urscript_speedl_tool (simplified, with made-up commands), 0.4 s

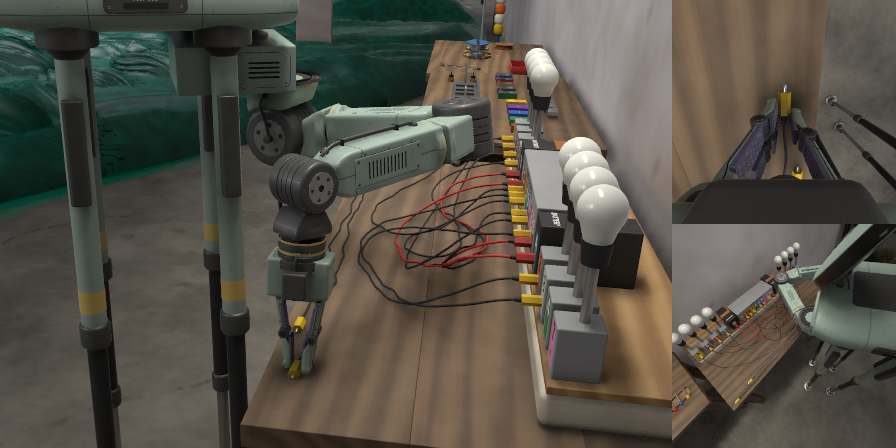R -40 568 934, -2 100 -9, -99 0 17, 14. Base. Camera 588, 1 37 93, 100 -2 0

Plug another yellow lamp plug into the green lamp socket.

speedl(in_tool([-0.002, 0.000, -0.013, 0.00, 0.00, 0.00]), a=5)
rq_move(254)
set_base([0.000, 0.000, 0.000])
